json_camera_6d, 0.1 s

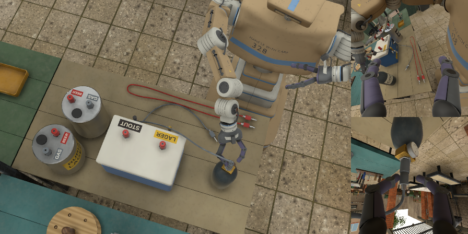R 223 170 1440, 17 87 47, 96 -25 12, 35, tips 0 -29 146, 0 22 146. L 456 -161 1455, -89 -1 46, 36 -64 68, 126, tips 0 75 146, 0 -74 147. Base. Camera 1703, 2 -35 -94
{"right": {"position": [0.223, 0.170, 1.440], "rotation": [-0.218, -0.430, 0.876, 0.961, -0.252, 0.115], "gripper": 0.035, "thumb": [0.000, -0.029, 0.146], "index": [0.000, 0.022, 0.146]}, "left": {"position": [0.456, -0.161, 1.455], "rotation": [-0.285, -0.771, -0.570, 0.356, -0.637, 0.684], "gripper": 0.126, "thumb": [0.000, 0.075, 0.146], "index": [0.000, -0.074, 0.147]}, "base": [0.000, 0.000, 0.000]}

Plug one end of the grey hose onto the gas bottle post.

{"right": {"position": [0.225, 0.168, 1.439], "rotation": [-0.218, -0.430, 0.876, 0.960, -0.254, 0.115], "gripper": 0.038, "thumb": [0.000, -0.030, 0.146], "index": [0.000, 0.025, 0.147]}, "left": {"position": [0.456, -0.161, 1.455], "rotation": [-0.286, -0.770, -0.571, 0.356, -0.638, 0.683], "gripper": 0.126, "thumb": [0.000, 0.075, 0.146], "index": [0.000, -0.074, 0.147]}, "base": [0.000, 0.000, 0.000]}
